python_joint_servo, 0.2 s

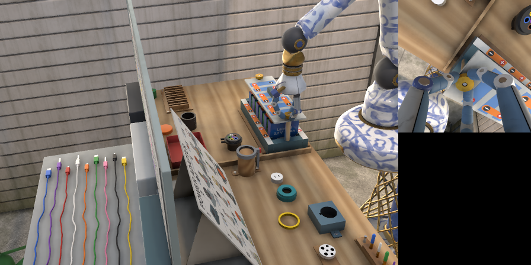R joints 6 6 8 123 -1 51 85, 406 10 143, 0 0 -100, 14 -99 0, 21, tips 0 -18 146, 18 3 145, -13 15 145. Torso joints 532. Base. Camera 858 1106 838, -12 -83 -54, -98 17 -5
arm.servo_j([0.101, 0.111, 0.140, 2.149, -0.025, 0.885, 1.489])
arm.gripper.move(0.021)
arm.move_thumb(0.000, -0.018, 0.146)
arm.move_index(0.018, 0.003, 0.145)
arm.move_middle(-0.013, 0.015, 0.145)
torso.move(0.532)
base.move(0.000, 0.000, 0.000)

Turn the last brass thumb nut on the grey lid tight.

arm.servo_j([0.104, 0.107, 0.142, 2.153, -0.023, 0.881, 1.458])
arm.gripper.move(0.006)
arm.move_thumb(0.001, -0.010, 0.142)
arm.move_index(0.004, 0.004, 0.139)
arm.move_middle(-0.005, 0.001, 0.140)
base.move(0.000, 0.000, -0.001)
